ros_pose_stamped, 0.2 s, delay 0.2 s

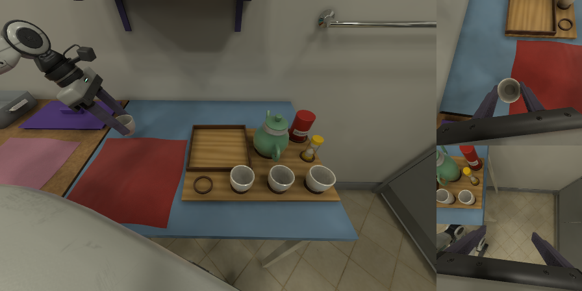R 395 -338 959, 24 7 -97, 30 -95 0, 128. L 395 470 843, 23 -30 -93, -80 -60 0, 57. Base. Camera 142 32 1187, 62 27 -74, 41 -91 0
right_pose: {position: {x: 0.3948, y: -0.3385, z: 0.9592}, orientation: {x: -0.981, y: -0.149, z: -0.123, w: 0.018}}
right_gripper: {position: 0.1280}
left_pose: {position: {x: 0.3946, y: 0.4695, z: 0.8435}, orientation: {x: 0.878, y: -0.439, z: 0.173, w: 0.085}}
left_gripper: {position: 0.0570}
base: {forward: 0.0000, left: 0.0000, turn_left: 0.000}

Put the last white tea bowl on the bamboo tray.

right_pose: {position: {x: 0.3949, y: -0.3385, z: 0.9591}, orientation: {x: -0.981, y: -0.149, z: -0.123, w: 0.018}}
left_pose: {position: {x: 0.3632, y: 0.3780, z: 0.8530}, orientation: {x: 0.824, y: -0.532, z: 0.164, w: 0.106}}
left_gripper: {position: 0.0471}
